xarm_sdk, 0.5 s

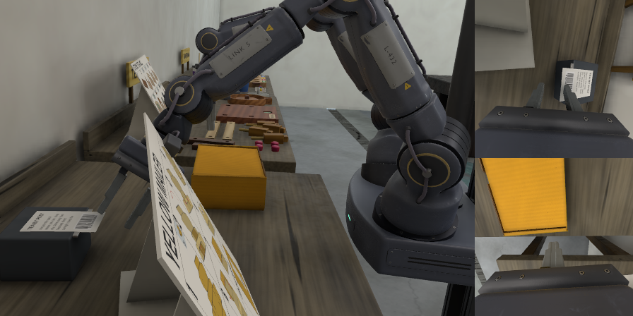R 556 -120 127, -7 3 -100, 98 20 -6, 0. L 586 396 86, 43 38 -82, 82 21 53, 39. Base. Camera 284 1014 394, 16 -94 -29, -98 -18 5
right.set_servo_cartesian([555.7, -119.6, 127.5, -176.7, -2.6, 101.4])
right.set_gripper_position(0)
left.set_servo_cartesian([586.4, 395.6, 85.5, 147.3, -12.8, 112.5])
left.set_gripper_position(303)
base.move(0.0, 0.0, 0.0)

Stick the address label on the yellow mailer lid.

right.set_servo_cartesian([555.5, -119.7, 127.5, -176.7, -2.7, 101.4])
left.set_servo_cartesian([592.5, 398.6, 85.1, 146.9, -12.6, 113.2])
base.move(-0.2, 0.0, 0.0)
